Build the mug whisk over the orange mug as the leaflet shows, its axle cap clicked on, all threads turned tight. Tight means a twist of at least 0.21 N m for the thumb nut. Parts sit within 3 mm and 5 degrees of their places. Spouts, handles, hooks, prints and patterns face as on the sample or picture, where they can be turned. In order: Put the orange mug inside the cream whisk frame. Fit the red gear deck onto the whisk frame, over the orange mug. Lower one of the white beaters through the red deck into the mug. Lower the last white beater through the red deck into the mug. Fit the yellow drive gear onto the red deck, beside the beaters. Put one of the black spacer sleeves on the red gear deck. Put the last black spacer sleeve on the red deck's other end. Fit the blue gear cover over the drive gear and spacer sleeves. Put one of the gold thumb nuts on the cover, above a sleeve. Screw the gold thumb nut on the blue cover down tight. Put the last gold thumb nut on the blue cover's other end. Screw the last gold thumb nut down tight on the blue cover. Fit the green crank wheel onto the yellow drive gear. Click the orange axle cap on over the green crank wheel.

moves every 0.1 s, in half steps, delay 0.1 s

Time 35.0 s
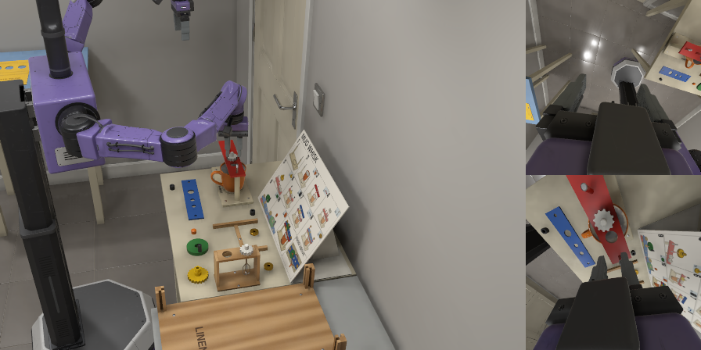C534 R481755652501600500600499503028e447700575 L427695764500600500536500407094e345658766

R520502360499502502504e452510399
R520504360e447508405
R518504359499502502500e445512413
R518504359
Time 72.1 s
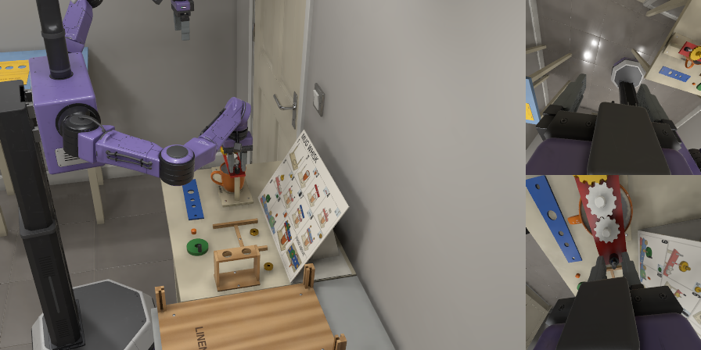C534 R483765649500600500597500525031e446711573 L427695764500600500536500407094e345658765

R432440504500500500510e496466480
R405482505e491488476
R395526505499502502510e490506473
R389560506499502502500e491522481
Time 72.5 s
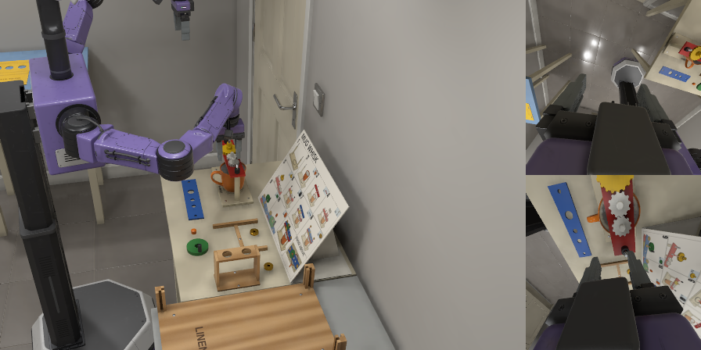C534 R475755650501600500597499524050e446706571 L427695764500600500536500407094e345659765

R392574505499502502508e491530481
R396582507e493534490
R403588506499502502504e494540493
R421602505e495548498
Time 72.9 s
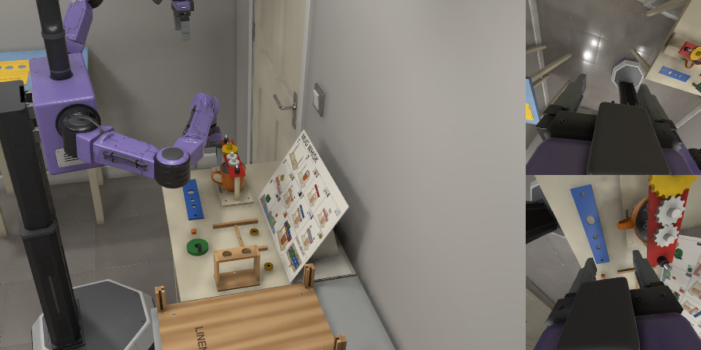C534 R456766650501600500597499523068e444710567 L427695764500600500536500407094e345659765

R439610503e494552504
R464612501e492554503
R482602501502500501500e491548505
R494580499e492538503
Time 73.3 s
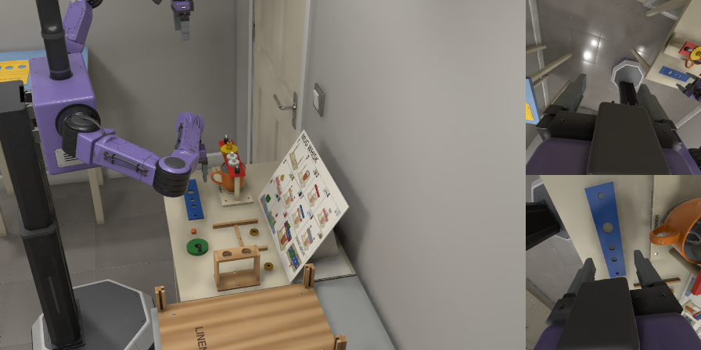C534 R445783651500600499597500523072e443719568 L427695764500600500536500407094e345659765

R498554499e494526504
R500528500
hold
hold
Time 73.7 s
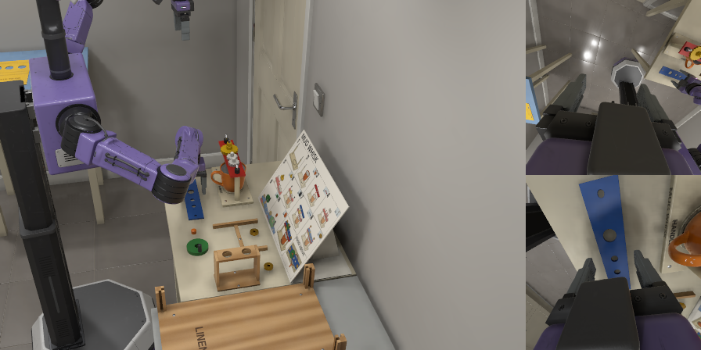C534 R444795651500600500597500523072e442724569 L427695764500600500536500407094e345659765

R500500500
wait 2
R500510500
R500520500
R500530500
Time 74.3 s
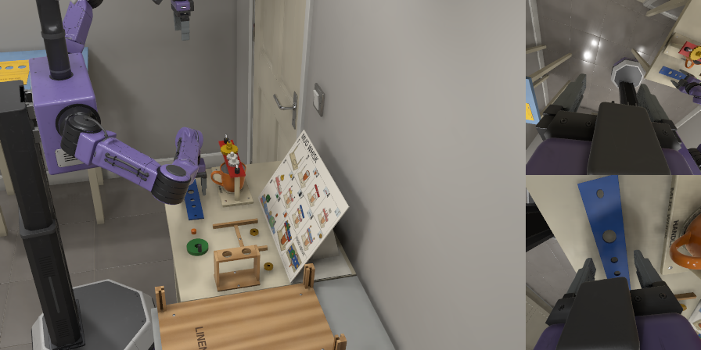C534 R444796651500600500597500523072e442724569 L427695764500600500536500407094e345659765

R500530500
hold
R500510500
hold
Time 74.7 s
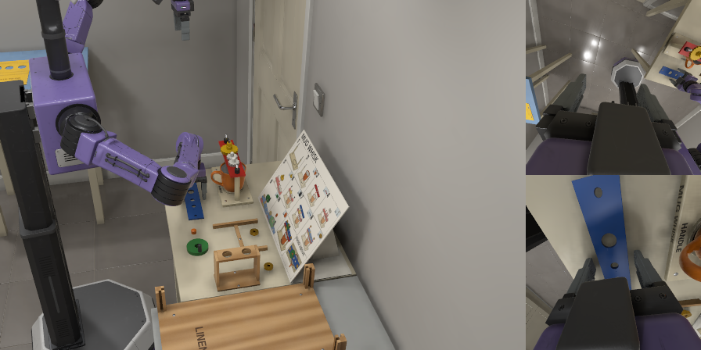C534 R444800651500600500597500523072e442726569 L427695764500600500536500407094e345659765

R500500500500500500465
hold
hold
hold
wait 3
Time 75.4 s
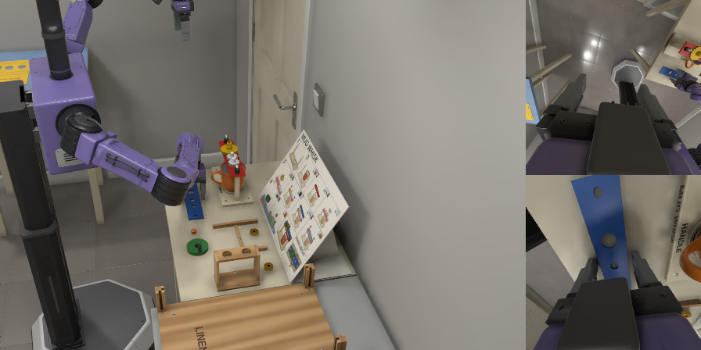C534 R444800651500600500597500523051e442726569 L427695764500600500536500407094e345659765

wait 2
R500490500
R500474500
R500446500e503480493
R504422502e505472494
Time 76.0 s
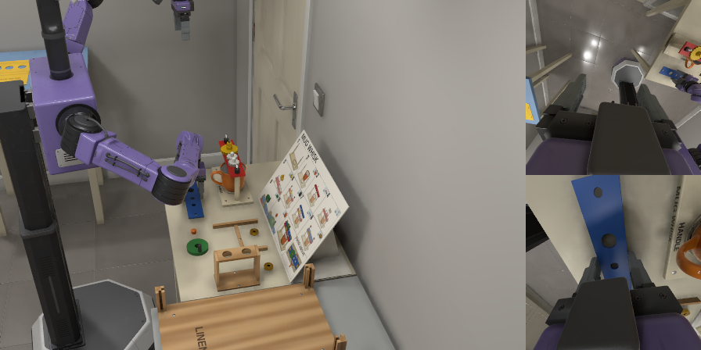C534 R444798651500600500597500523051e442725569 L427695764500600500536500407094e345659765

R509396509e511458501
R517382516e517446512
R528376526500498500500e520442524
R539380535e521442532
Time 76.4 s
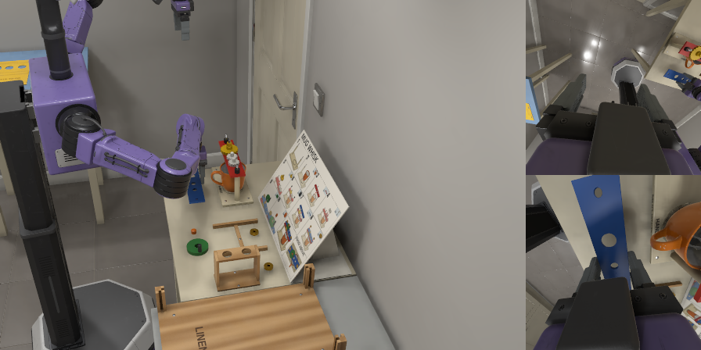C534 R446781653500600500597500523051e443719569 L427695764500600500536500407094e345659765

R550384545e521446545
R555390552
R559396553
R557406553501498498500
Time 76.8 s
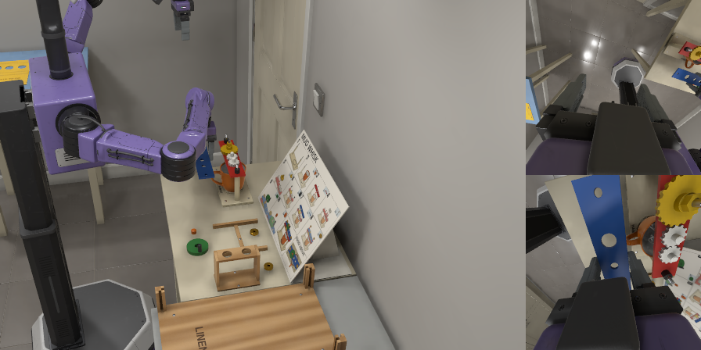C534 R454761660500600500597500523051e447710575 L427695764500600500536500407094e345658765

R551428547e511464553
R543452541e508482545
R530486527
R516508514500500500500
